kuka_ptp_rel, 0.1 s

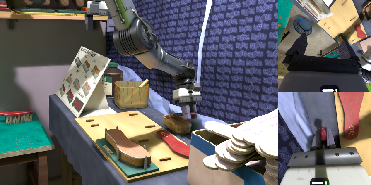R joints 12 19 -2 55 -2 -82 123, 386 -478 91, -27 -33 -90, -80 61 1, 15. L joints 57 8 -84 104 58 -98 92, 374 -66 388, 0 0 -100, 0 -100 0, 94. Torso joints 623. Camera -696 -827 493, 85 45 -27, 48 -88 5

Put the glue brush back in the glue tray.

R: PTP_REL {A1 1.51, A2 -0.42, A3 -0.30, A4 -4.11, A5 -0.46, A6 2.66, A7 0.25}
R: GRIP(7.2)
